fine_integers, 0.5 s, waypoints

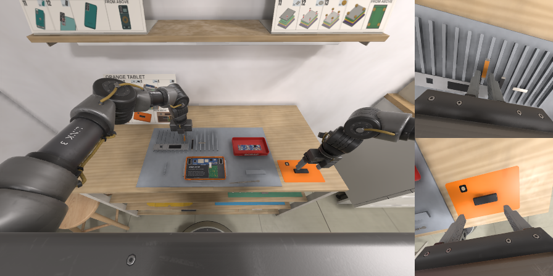R 415 -472 80, 0 0 -100, 1 -100 0, 86. L 626 137 40, 0 0 -100, 1 -100 0, 17. Base. Head 0 52. Camera 125 0 668, 61 0 -79, 0 -100 0
41452,-47157,7964,31382,123,-36,8560,62601,13676,3955,-31369,-144,-52,1700,0,0,0,-1,9085

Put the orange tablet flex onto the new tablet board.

41450,-47164,7957,31390,114,-47,8560,63450,13579,2379,-31366,-162,-115,1700,0,-1,-1,-5,9082
